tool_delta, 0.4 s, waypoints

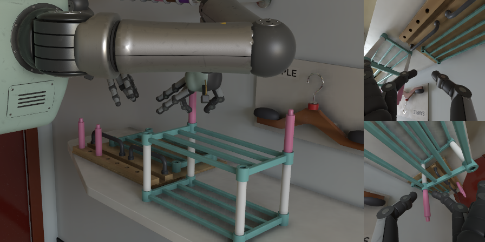R 48 335 1334, -8 85 52, -99 -3 -12, 30, tips 0 -25 144, 23 102 129, 0 23 146, -23 101 131. L -141 350 1540, 53 85 -5, 9 0 100, 30, tips 0 25 145, 23 -103 129, 0 -23 147, -23 -102 129. Base. Camera 593, 0 27 96, 100 -2 0

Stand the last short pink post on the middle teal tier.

R431597597486500476501t500499500i500499500m500500500r500502498 L598562484517500528499t500499500i500500501m500500500r500500500 B500500500
